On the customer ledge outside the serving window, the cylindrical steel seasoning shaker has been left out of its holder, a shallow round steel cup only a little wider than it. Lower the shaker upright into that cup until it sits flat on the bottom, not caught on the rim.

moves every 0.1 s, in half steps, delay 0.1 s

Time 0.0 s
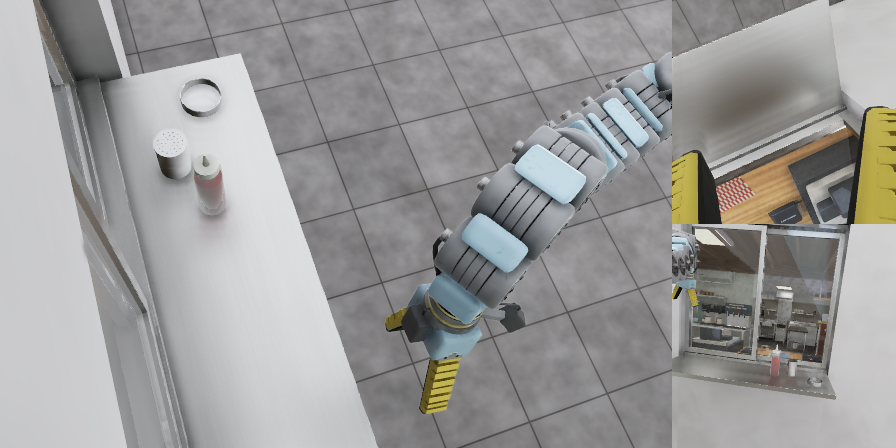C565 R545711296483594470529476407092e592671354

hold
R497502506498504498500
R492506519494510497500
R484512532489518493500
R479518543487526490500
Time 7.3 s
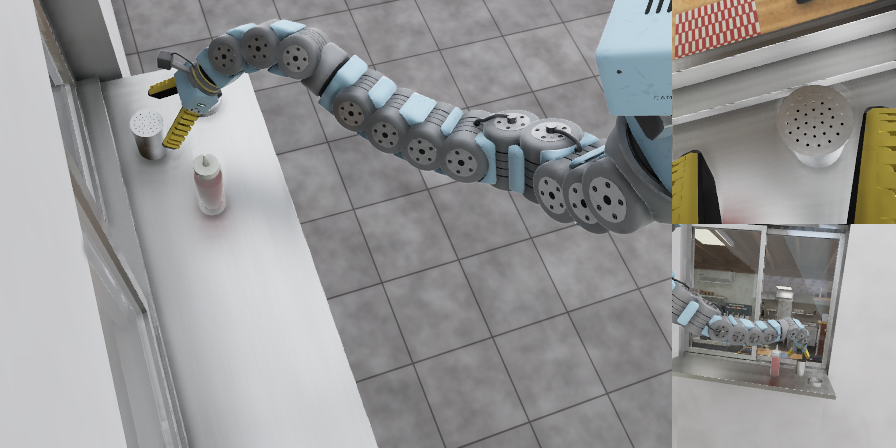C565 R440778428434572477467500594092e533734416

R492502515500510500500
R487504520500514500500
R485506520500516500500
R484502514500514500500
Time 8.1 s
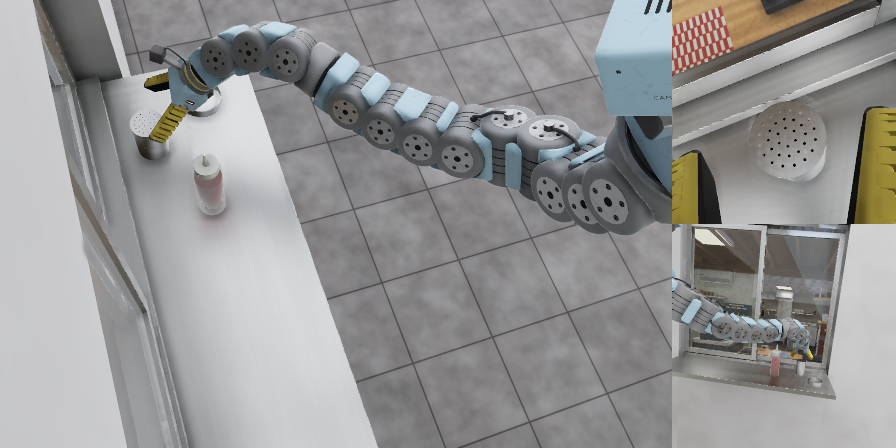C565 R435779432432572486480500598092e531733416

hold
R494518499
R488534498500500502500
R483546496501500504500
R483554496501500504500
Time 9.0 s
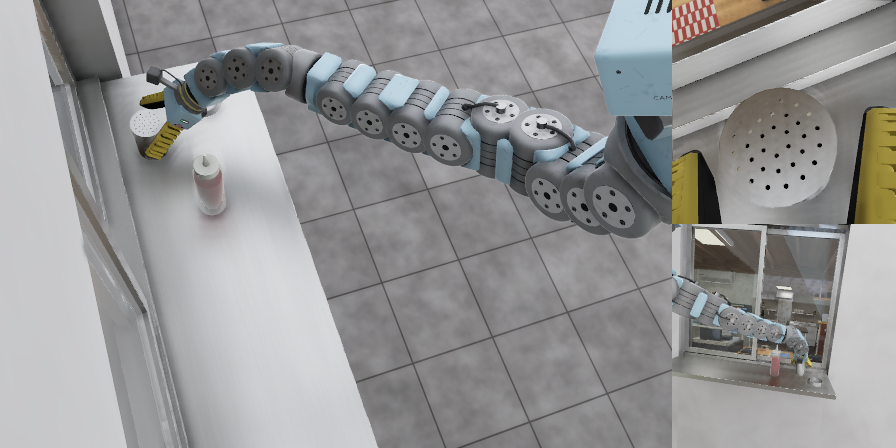C565 R430795431430570486480500598092e525734417

R494510501
hold
R500502500
R500502500500500500460
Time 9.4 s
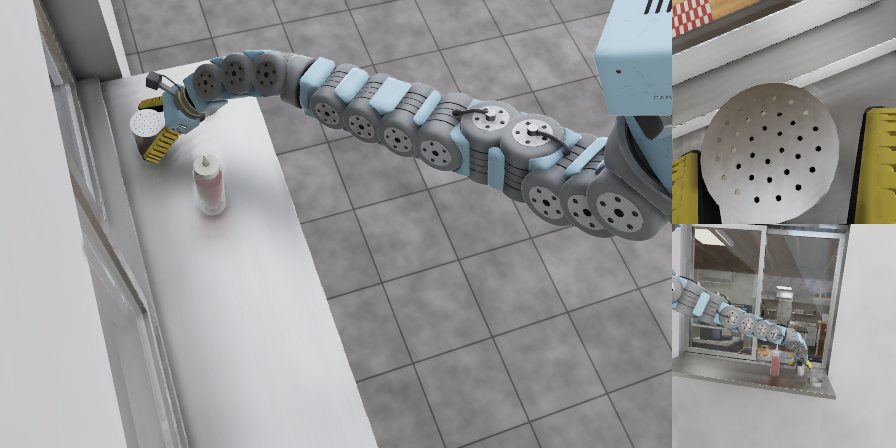C565 R429797431429569486481500598092e524734417

R500502500500500500460
R500502500500500500464
hold
hold
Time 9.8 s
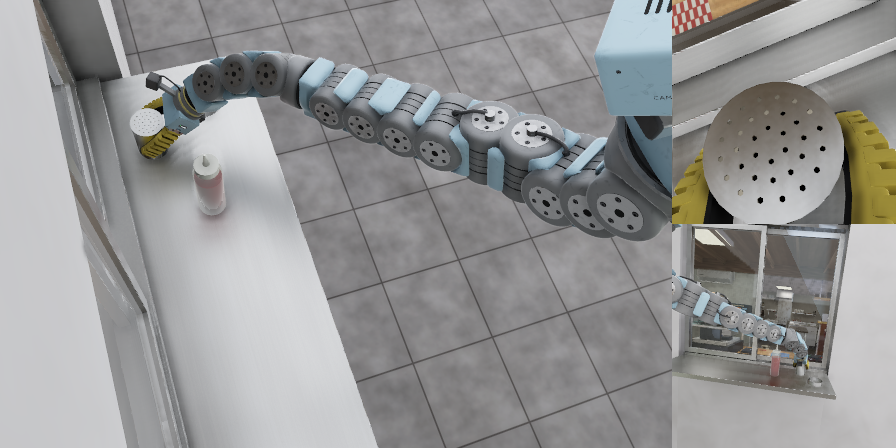C565 R429798431429569486481500598063e524734417

hold
hold
hold
R502484500500504500500
R503468504500508500500e519482508
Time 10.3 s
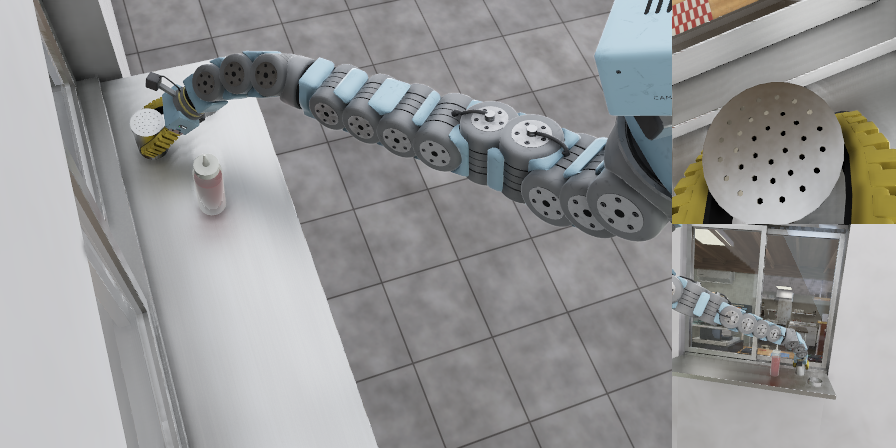C565 R429797431429570487482500598063e525734417

R508454515500510500500e522468515
R516448528500512500500e532476514
R530460540500514500500e537480519
R540476561498518502500e545478532
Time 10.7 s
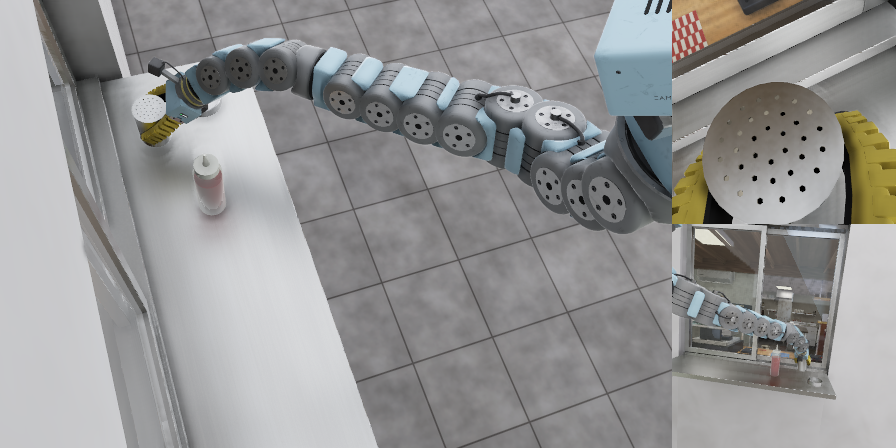C565 R433787436428570495492499600063e531728420

R551486580498522500500e548476540
R560496585500522500500e548480542
R553496582500522502500e543476539
R550504572500520500500e535480534
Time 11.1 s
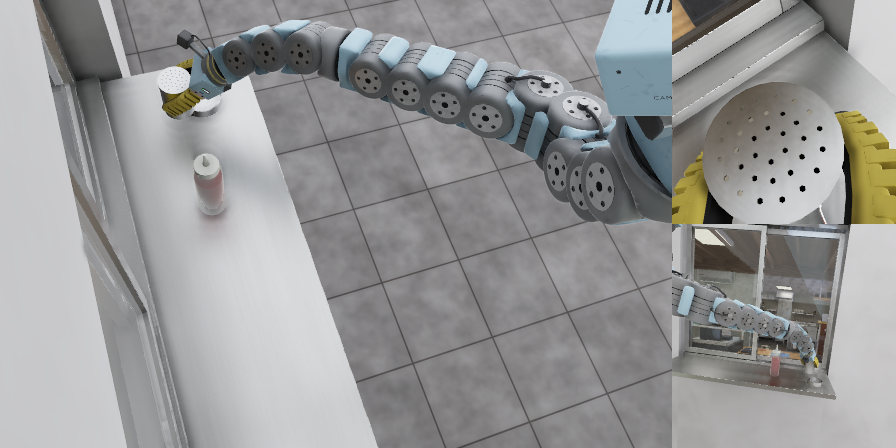C565 R445786454428569506509500600063e541723429

R538508558500516498500
R525516539500512498500
R515518520500508500500
hold
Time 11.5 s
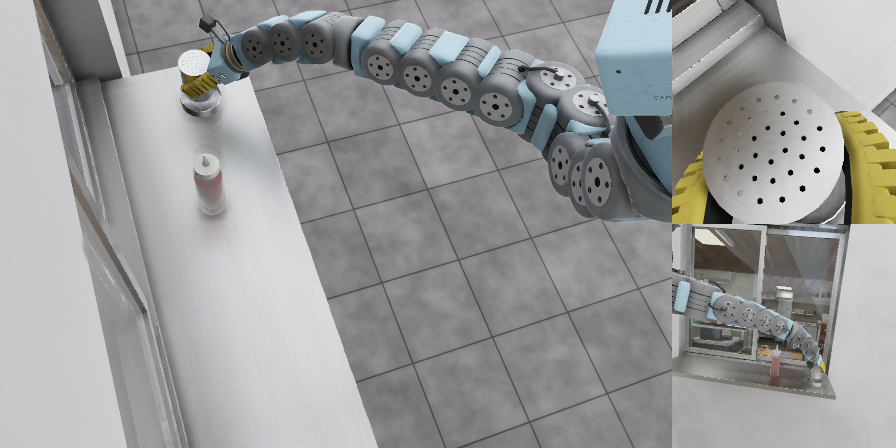C565 R452789464429569513518500598063e545722432

hold
hold
hold
R498510502
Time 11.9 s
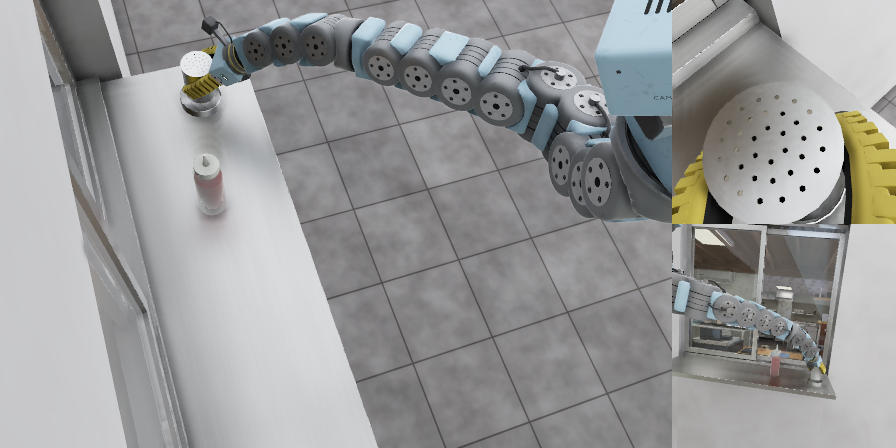C565 R452789464429569513519500598063e545722432

R496522501
R496528499
R500526500
R500518502
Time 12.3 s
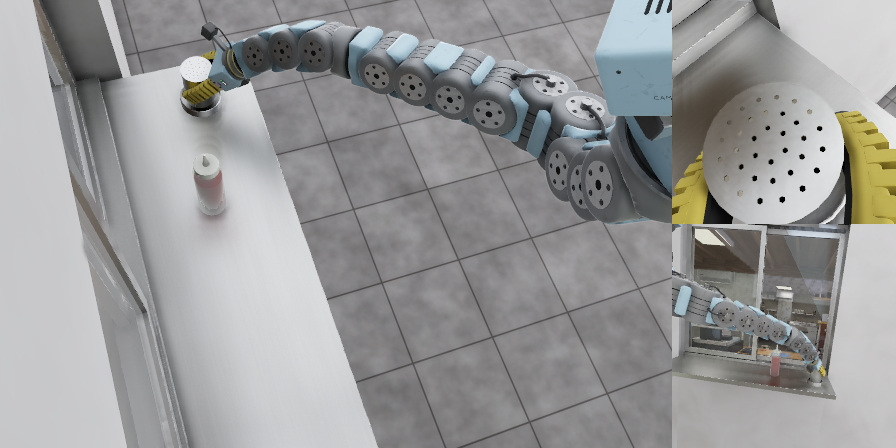C565 R451795464429569513519500598063e544729431

R500512500
R500506500
hold
hold
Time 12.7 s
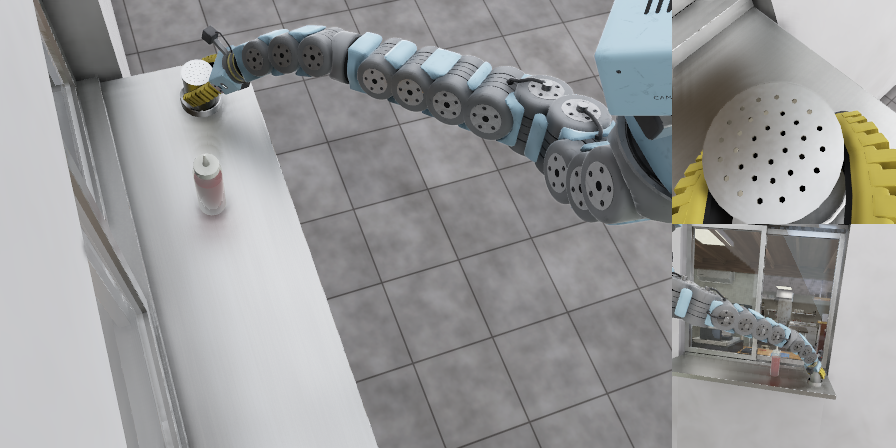C565 R451797464429569513519500598063e544731431

hold
R500502500500502500515
hold
hold
R500500500
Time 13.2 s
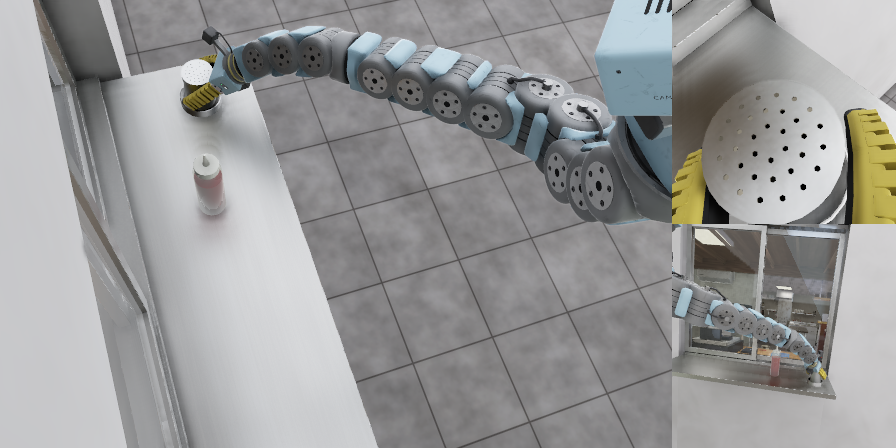C565 R451797464429569514519500598081e544730431

hold
Re503506496
R498498500e501520492
Re502524488
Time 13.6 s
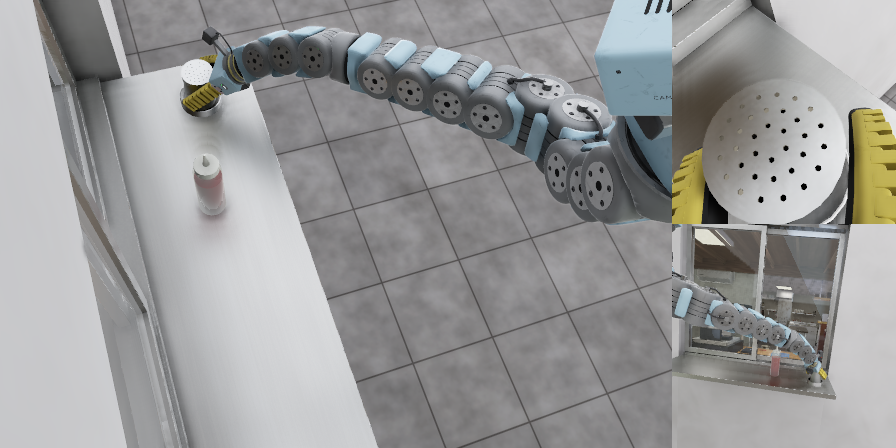C565 R451797464429569514519500598081e544732430

Re502522488
Re502524486
Re500526484
Re498526484
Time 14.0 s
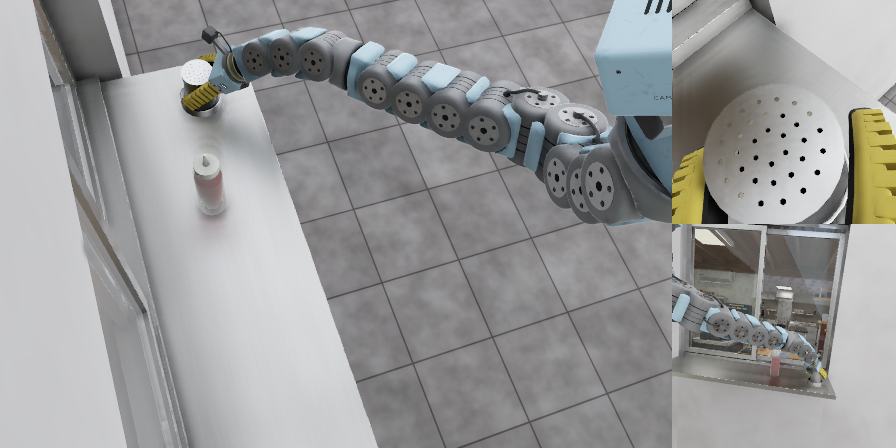C565 R451797464429569514519500598081e544737427

R498498502e496524484
Re496522486
R500500500500500500500e496520486
R506494497500500500511e499524480
